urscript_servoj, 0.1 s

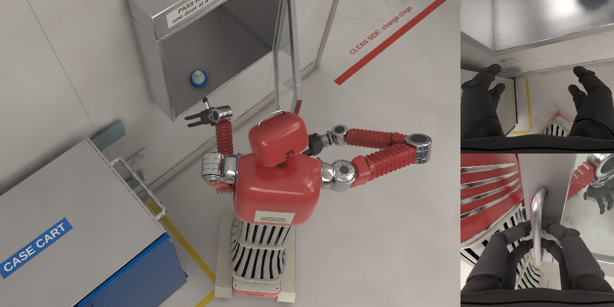R joints 91 69 -123 135 -18 36 160, 226 -76 1053, -31 92 -24, 95 32 0, 0, tips 18 -6 145, 18 3 145, -18 5 145, -18 -4 145. L joints 9 -8 3 128 -38 -103 99, 440 355 951, 37 50 -78, 59 -78 -22, 118, tips 18 67 147, 18 -67 147, -18 -67 146, -18 67 147. Torso joints 503. Camera -668 158 2797, 45 2 -89, 7 -100 1
servoj([1.5842, 1.2045, -2.1545, 2.3552, -0.3086, 0.6317, 2.7872]) # right
rq_move(255) # right
set_thumb([0.018, -0.006, 0.145]) # right
set_index([0.018, 0.003, 0.145]) # right
set_middle([-0.018, 0.005, 0.145]) # right
set_ring([-0.018, -0.004, 0.145]) # right
servoj([0.1589, -0.1344, 0.0580, 2.2416, -0.6560, -1.8022, 1.7284]) # left
rq_move(16) # left
set_thumb([0.018, 0.067, 0.147]) # left
set_index([0.018, -0.067, 0.147]) # left
set_middle([-0.018, -0.067, 0.146]) # left
set_ring([-0.018, 0.067, 0.147]) # left
set_torso([0.503])

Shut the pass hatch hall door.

servoj([1.5272, 1.0314, -2.1039, 2.3767, -0.2602, 0.4374, 2.7889]) # right
set_thumb([0.018, 0.000, 0.142]) # right
set_index([0.018, -0.008, 0.139]) # right
set_middle([-0.018, -0.005, 0.140]) # right
set_ring([-0.018, 0.007, 0.139]) # right
servoj([0.0747, -0.1284, 0.1391, 2.2668, -0.6059, -1.7970, 1.7384]) # left
rq_move(17) # left
set_middle([-0.018, -0.066, 0.147]) # left
